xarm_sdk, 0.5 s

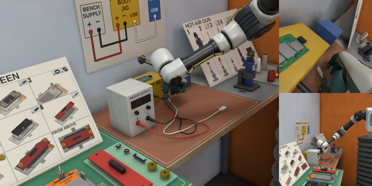R 181 -660 17, 9 -13 -99, -80 -61 0, 12, tips 17 28 106, 17 66 108, 7 44 75, -10 41 65, -22 39 58. Base. Camera 561 348 514, -23 -89 -40, -95 28 -9
arm.set_servo_cartesian([180.6, -660.3, 17.5, 179.8, -9.0, -52.7])
arm.set_gripper_position(105)
arm.move_thumb(17.1, 28.0, 106.4)
arm.move_index(17.4, 66.0, 107.5)
arm.move_middle(6.5, 43.7, 74.5)
arm.move_ring(-10.0, 40.6, 65.5)
arm.move_little(-21.6, 39.3, 58.5)
base.move(0.0, 0.0, 0.0)

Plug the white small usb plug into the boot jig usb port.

arm.set_servo_cartesian([181.0, -661.1, -1.3, 179.9, -8.9, -53.1])
arm.set_gripper_position(101)
arm.move_thumb(17.0, 27.9, 106.3)
arm.move_index(17.1, 65.7, 107.5)
arm.move_middle(6.5, 43.7, 74.7)
arm.move_ring(-10.0, 39.9, 66.1)
arm.move_little(-21.6, 39.3, 59.8)
base.move(-0.2, -0.1, 0.0)
